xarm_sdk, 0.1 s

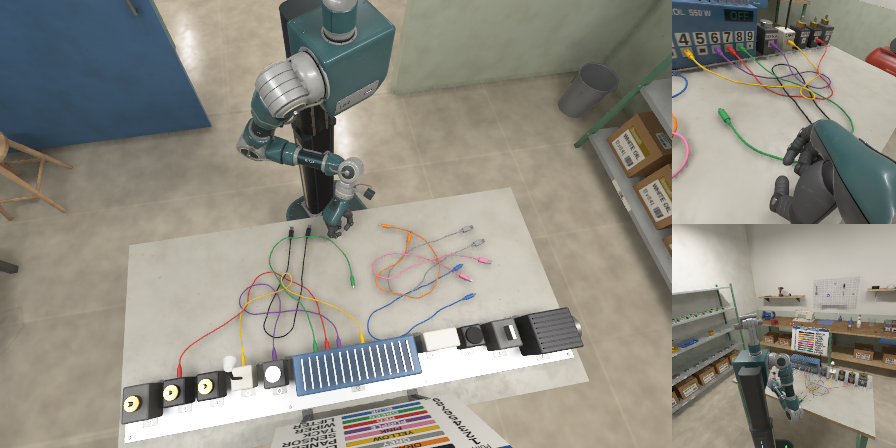R 286 -140 40, 41 4 -91, 9 -100 0, 5, tips 17 32 107, 18 62 108, 6 43 74, -10 40 66, -21 39 59. Base. Camera 618 -411 1142, -31 23 -92, 57 82 1
arm.set_servo_cartesian([285.7, -139.8, 40.3, -179.9, -24.0, 5.1])
arm.set_gripper_position(47)
arm.move_thumb(17.0, 32.2, 106.6)
arm.move_index(17.8, 61.7, 108.0)
arm.move_middle(6.3, 43.3, 74.1)
arm.move_ring(-9.7, 39.9, 65.6)
arm.move_little(-21.5, 39.2, 59.3)
base.move(0.0, 0.0, 0.0)

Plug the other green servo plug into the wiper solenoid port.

arm.set_servo_cartesian([299.6, -145.8, 58.4, -179.8, -24.1, 1.5])
arm.set_gripper_position(82)
arm.move_thumb(18.0, 29.2, 106.7)
arm.move_index(17.8, 64.7, 108.1)
arm.move_middle(6.3, 43.4, 74.3)
arm.move_little(-21.4, 39.3, 59.4)
base.move(0.1, 0.0, 0.0)
